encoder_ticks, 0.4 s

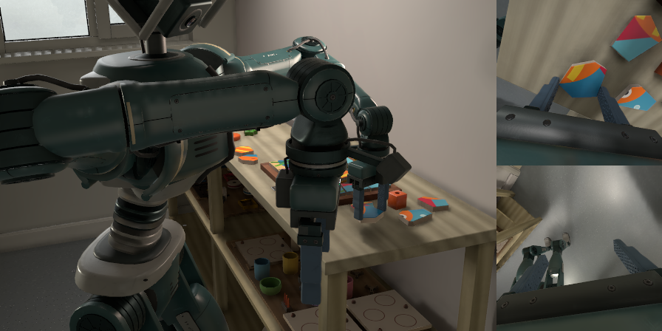R joints -9 109 20 113 -68 92 -152, 357 -394 260, 0 0 -100, 0 -100 0, 110. L joints 99 52 -116 110 -91 70 15, 422 237 58, -1 0 -100, 67 74 -1, 65. Torso joints 433. Base. Camera 411 -993 597, -20 92 -33, 98 20 -3
1948,3288,2281,3334,1270,3099,324,110,3175,2643,724,3305,1012,2847,2214,65,433,0,0,2048

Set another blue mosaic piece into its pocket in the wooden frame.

1948,3288,2280,3334,1270,3100,324,110,3252,2862,696,3407,998,2909,1685,63,433,0,0,2048
